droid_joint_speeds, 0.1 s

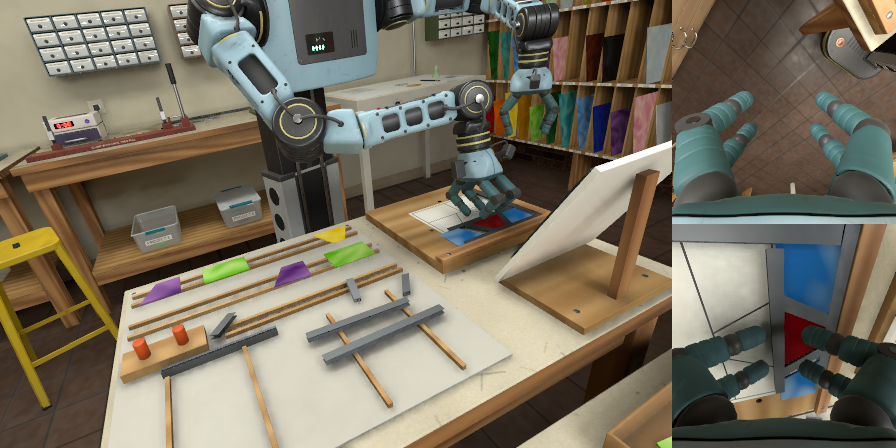R joints 40 -1 -63 76 22 -92 74, 470 40 876, 22 -5 -97, 94 -24 23, 28, tips 19 -22 109, 19 22 109, -19 22 109, -19 -22 109. L joints 104 78 -121 118 -96 73 -109, 396 333 979, 0 0 -100, -86 -51 0, 58, tips 19 37 131, 19 -37 131, -19 -37 131, -19 37 131. Torso joints 797. Base. Camera 818 -554 1211, -74 52 -43, 62 77 -13

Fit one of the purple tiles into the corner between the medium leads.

[0.00, 0.00, 0.00, -0.01, 0.00, 0.00, 0.00, 0.75, 0.000, 0.000, 0.000, 0.000, 0.000, 0.000, 0.000, 0.000, 0.000, 0.000, 0.000, 0.000, 0.00, -0.01, 0.00, -0.01, 0.00, 0.00, 0.00, 0.48, 0.000, 0.000, 0.000, 0.000, 0.000, 0.000, 0.000, 0.000, 0.000, 0.000, 0.000, 0.000, 0.000, 0.000, 0.000, 0.00]
